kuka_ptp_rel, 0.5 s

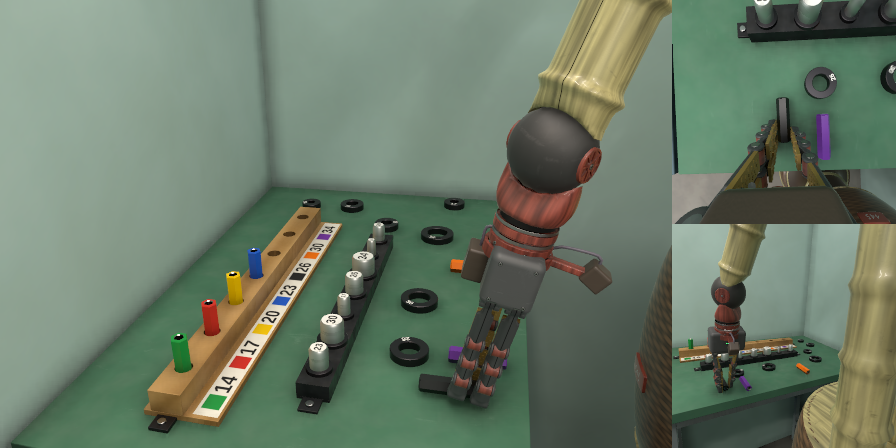R joints -31 2 39 116 -25 14 55, 426 203 824, 21 1 -98, 0 -100 -1, 20. Torso joints 165. Camera 419 789 1268, 24 -88 -40, -97 -25 -3

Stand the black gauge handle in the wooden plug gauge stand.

PTP_REL {A1 0.09, A2 0.00, A3 -0.19, A4 0.19, A5 0.26, A6 0.05, A7 -0.34}
GRIP(14.3)
